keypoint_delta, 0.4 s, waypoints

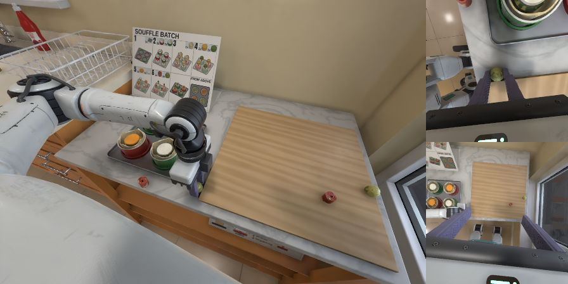R 164 -69 151, 14 94 31, 91 0 -42, 128. L -48 452 228, 0 100 0, 33 0 95, 32. Head 25 48. Camera 467, 0 74 67, 100 0 0

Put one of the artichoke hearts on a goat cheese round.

R500500500 L500458500499500496502500505 E499500
